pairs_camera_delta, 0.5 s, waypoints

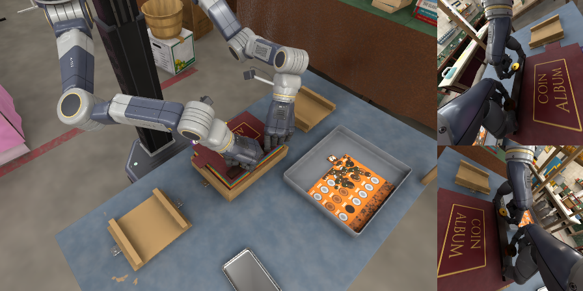R 68 54 756, 2 62 78, 99 -10 5, 11, tips 17 29 107, 18 64 107, 6 45 63, -10 42 56, -22 42 51. L 149 -6 801, 2 62 79, 24 -77 60, 11, tips 17 -29 106, 18 -65 108, 6 -45 63, -10 -43 56, -22 -41 51. Base. Camera 727, -2 -62 -79

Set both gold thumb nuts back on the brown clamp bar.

R: position x=-1 y=+0 z=+3 grip=-11 thumb thumb_x=+0 thumb_y=+7 thumb_z=-3 index index_x=+1 index_y=-8 index_z=-4 middle middle_x=+0 middle_y=+0 middle_z=+0 ring ring_x=+0 ring_y=+0 ring_z=+0 little little_x=+0 little_y=+0 little_z=+0 | L: position x=-1 y=+0 z=+3 grip=-11 thumb thumb_x=+1 thumb_y=-7 thumb_z=-3 index index_x=+1 index_y=+9 index_z=-4 middle middle_x=+0 middle_y=+1 middle_z=+1 ring ring_x=+0 ring_y=+0 ring_z=+0 little little_x=+0 little_y=+0 little_z=+0
